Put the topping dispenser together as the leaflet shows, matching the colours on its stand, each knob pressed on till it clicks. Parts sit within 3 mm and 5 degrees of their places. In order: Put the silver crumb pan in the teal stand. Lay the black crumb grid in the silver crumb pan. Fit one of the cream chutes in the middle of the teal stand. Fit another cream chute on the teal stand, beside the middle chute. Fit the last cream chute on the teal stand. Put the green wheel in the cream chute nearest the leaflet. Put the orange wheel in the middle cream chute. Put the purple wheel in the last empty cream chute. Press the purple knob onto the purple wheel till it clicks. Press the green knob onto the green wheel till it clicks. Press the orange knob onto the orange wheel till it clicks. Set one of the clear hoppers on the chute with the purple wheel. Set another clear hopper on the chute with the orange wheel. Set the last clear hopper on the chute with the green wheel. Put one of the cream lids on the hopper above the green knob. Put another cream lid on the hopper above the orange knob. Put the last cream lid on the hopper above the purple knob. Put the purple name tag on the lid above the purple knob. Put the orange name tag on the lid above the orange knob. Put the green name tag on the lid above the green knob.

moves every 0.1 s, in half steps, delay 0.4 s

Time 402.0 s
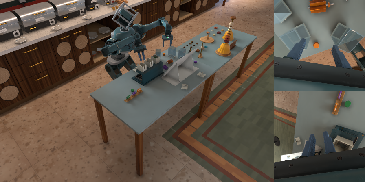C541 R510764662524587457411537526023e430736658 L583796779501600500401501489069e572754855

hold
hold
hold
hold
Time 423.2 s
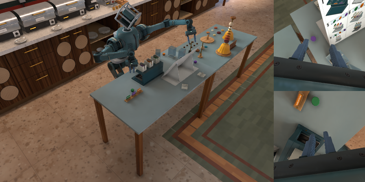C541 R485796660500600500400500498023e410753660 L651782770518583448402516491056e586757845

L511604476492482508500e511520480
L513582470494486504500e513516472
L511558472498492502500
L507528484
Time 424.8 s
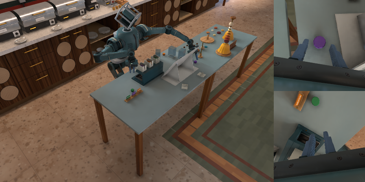C541 R485796660500600500400500498023e410753660 L663833759526579444409499457056e590772835

hold
L500500500500500500460
L500500500500500500460
L500500500500500500462
hold
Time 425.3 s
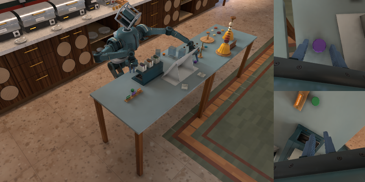C541 R485796660500600500400500498023e410753660 L663836757526579444410500457056e591774831

hold
hold
L500482500
L500452500
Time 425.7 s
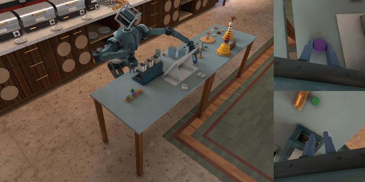C541 R485796660500600500400500498023e410753660 L663836757526579444410500457033e591774831

L502418500
L502392500e500456512
L500392500e498456508
L500414500e498468504
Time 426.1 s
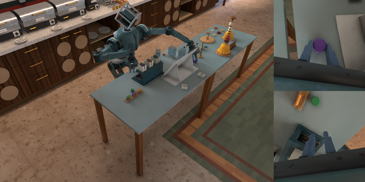C541 R485796660500600500400500498023e410753660 L664833757526579444410500457032e591774832

L500448500
L500478500
hold
hold
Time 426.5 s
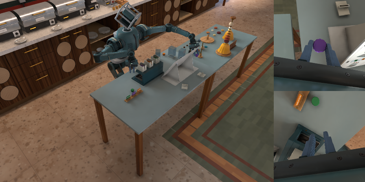C541 R485796660500600500400500498023e410753660 L664812757527579444410500457032e591766834

L500500500
R500494500e500490500 L500492500e500492498
R500482500e500478500 L500480500e500480498
R500468500e500466500 L500468500e500468498
R500456500e500458500 L500458500e500460498
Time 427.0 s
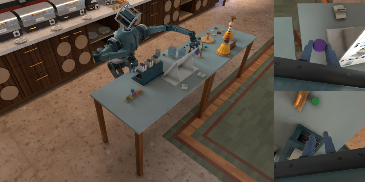C541 R485796660500600500400500498023e410753660 L664807757526579444410500457032e591763834

R500448500e502454500 L500448500e500454498
R500450500e502456500 L500450500e500454498
R500456500e502460500 L500456500e500458498
R500462500e500464500 L500464500e500464498
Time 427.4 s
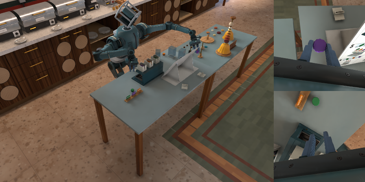C541 R485791660500600500400500498023e410749660 L664802757526579444410500457032e591759834

R500468500e500466500 L500468500e500468500
R500466500e500466500 L500466500e500466500
R500468500e500468500 L500468500e500466500
R500468500e500468500 L500468500e500470500
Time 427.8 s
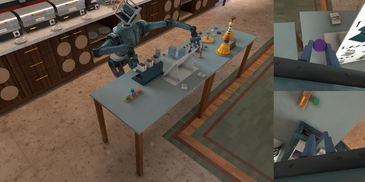C541 R485781660500600500400500498023e410739660 L664791757526579444410500457032e591750834

R500470500e500468500 L500468500e500470500
R500470500e500468500 L500470500e500468500
R500468500e500468500 L500468500e500466500
R500468500e500468500 L500468500e500468500
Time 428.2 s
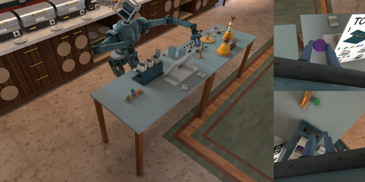C541 R485773660500600500400500498023e410732660 L664784757526579444410500457032e591742834

R500470500e500468500 L500468500e500468500
R500468500e500468500 L500470500e500468500
R500470502e500468500 L500470500e500468500
R500480502e498472498 L500478500e500472500
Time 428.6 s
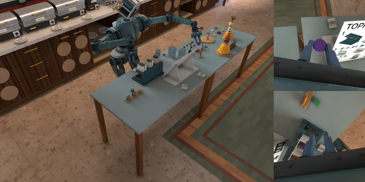C541 R485766660500600500400500498023e410725660 L664777757526579444410500457032e591735834

R500492500e498484498 Le500484498
hold
hold
hold
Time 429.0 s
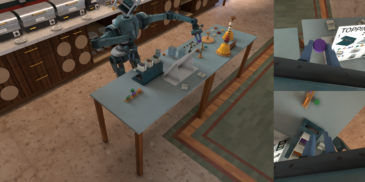C541 R485760660500600500400500498023e410718660 L664771757526579444410500457032e591728834

hold
B498499500
B490496499
B477490497
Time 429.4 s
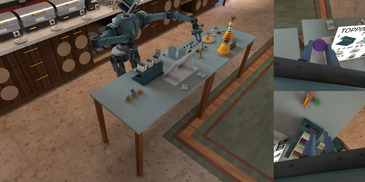C541 R485760660500600500400500498023e410716660 L664771757526579444410500457032e591726834

B464483495
B454479494
B451478493
B454480494
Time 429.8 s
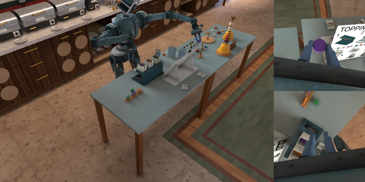C541 R483760661500600500400500498023e409716661 L662771757526579444409500457032e589726835

B464484495
B478490497
B493496499
hold
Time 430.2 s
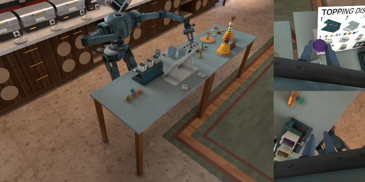C541 R459759668500600500400500500023e388716668 L640770761525579444409500459032e571726839

hold
hold
hold
hold
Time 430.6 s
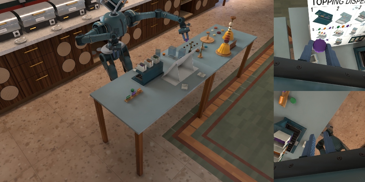C541 R450759671500600500400500501023e375716673 L631770763525579443408500460032e561726842

hold
L470500495500504498500
L438500486500510494500
L411500475500516490500
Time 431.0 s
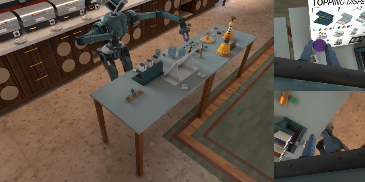C541 R451759671500600500400500501023e376716673 L632770763525579443408500460032e561726842

L395502463500522486500
L389502456501528482500
L390502451501534480500
L394502447499536478500e496496508
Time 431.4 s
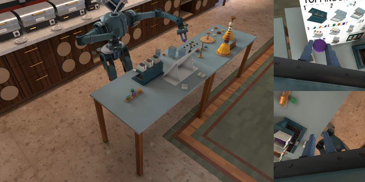C541 R451759671500600500400500501023e376716673 L623770761525578442407503464032e560726847

L396502443497538474500e500494500
L398500443497540472500e504494490
L400502443499540470500
L400500445497538468500
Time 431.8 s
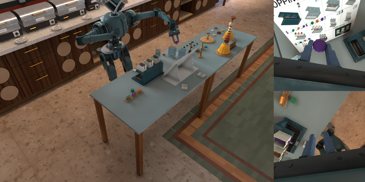C541 R451759671500600500400500501023e376716673 L600771751523575437403517485032e557727853

L400500447497540466500
L402500449497540466500
L404500449497538464500
L402500449495538464500
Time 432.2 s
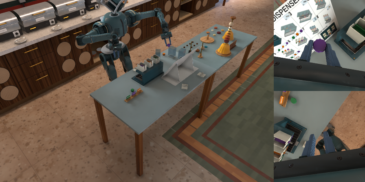C541 R451759671500600500400500501023e376716673 L578771738519569430409538513032e558726851

L400500451495538462500e512502444
L400500453495536462500e510504434
L401498455493534462500e508508430
L400498453493532460500e505510420
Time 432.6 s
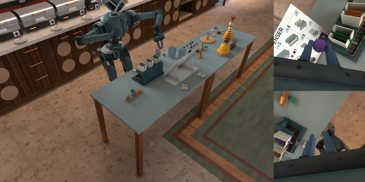C541 R451759671500600500400500501023e376716673 L556771727515563424429561536032e561727843

L400496451493532460500e501508410
Re500500500 L400498449493530460500e493508402
L398498449493530460500e487504396
L398502451491528462500e477504393
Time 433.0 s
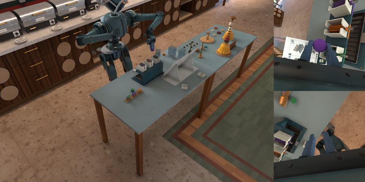C541 R451759671500600500400500501023e376716673 L535770717511555417461579548032e563728830

Re500500500 L401510455491526462500e469510397
L401530469493524462500
L406554487493522466500
L426578510491518470500
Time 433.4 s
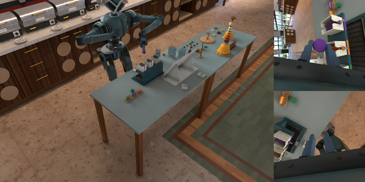C541 R451759671500600500400500501023e376716673 L513770705507548413498588548032e561730808

L451592530493516472500
L481592527495514476500e488554496
L506582510495512480500e494538506
L526554487498508486500e500516508
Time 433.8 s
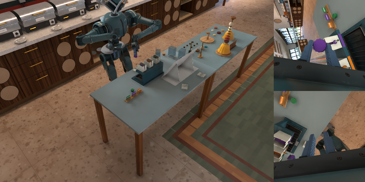C541 R451759671500600500400500501023e376716673 L492778700503541409529587540032e554735787

L533524475498504492500e504498506
L521506481
L508500494
hold
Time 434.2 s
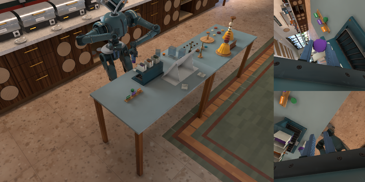C541 R451759671500600500400500501023e376716673 L489797704501537407547582533032e550747785

hold
L504498492
L510498486498500500500
L513498484
L515498484
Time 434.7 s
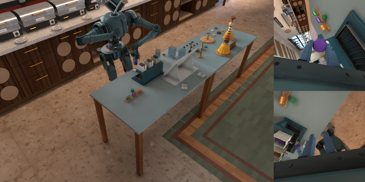C541 R451759671500600500400500501023e376716673 L493799701501536407549581532032e551747786

L515498484
L514500486
L506500490
L500500492500498498500
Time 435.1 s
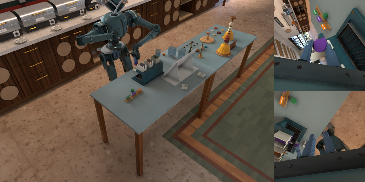C541 R451759671500600500400500501023e376716673 L495798698501536407549581531032e551747786

L496500492500494498500
L494502494500492500500
L496500496500484500500
L500498496500478500500
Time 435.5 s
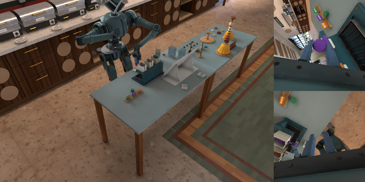C541 R451759671500600500400500501023e376716673 L497798695501536407549581531032e551746786

L504500496500478500500
L508500496500484500500
L506500498498490500500
Le496498494
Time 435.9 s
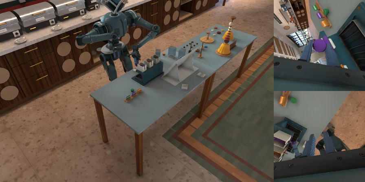C541 R451759671500600500400500501023e376716673 L496798694508535407548581535032e549748783

L500500500500500500500
hold
hold
L504500496
